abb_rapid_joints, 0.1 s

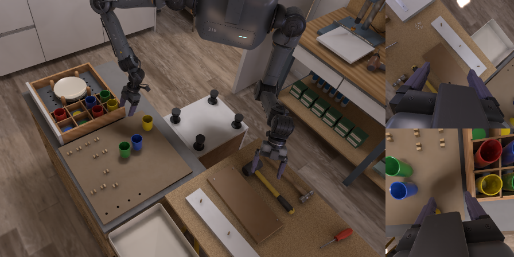R joints 20 80 -88 115 -7 -47 128, 240 -431 138, 28 -20 -94, -59 -81 -1, 72. L joints 10 -3 8 110 -2 -90 -6, 559 280 355, 50 0 -87, 0 -100 0, 94. Torso joints 630. Camera 1307 22 1443, -63 -5 -78, -22 97 11
T_ROB_R: MoveAbsJ [19.7,79.6,-87.7,115.0,-7.3,-46.6,128.4], vmax, fine, tool0;
T_ROB_R: g_MoveTo 71.8;
T_ROB_L: MoveAbsJ [10.0,-3.1,7.8,110.2,-2.5,-90.0,-5.8], vmax, fine, tool0;
T_ROB_L: g_MoveTo 94.0;
Set_torso [629.7];

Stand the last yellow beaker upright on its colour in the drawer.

T_ROB_R: MoveAbsJ [18.5,75.9,-88.7,118.1,-2.8,-51.6,119.6], vmax, fine, tool0;
